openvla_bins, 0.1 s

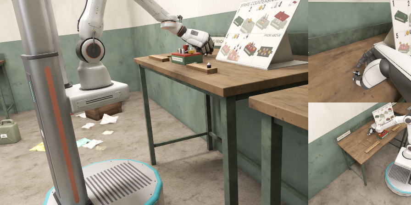R 303 -294 1534, 40 61 69, 86 2 -51, 15, tips 24 42 176, 29 93 178, 3 62 106, -14 57 94, -31 55 85. Base. Camera 1058, -11 -95 -28

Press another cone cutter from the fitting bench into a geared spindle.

128 128 128 128 128 128 33 127 128 128 128 130 128 128 128 128 128 128 128 128 128 128 128 128 128
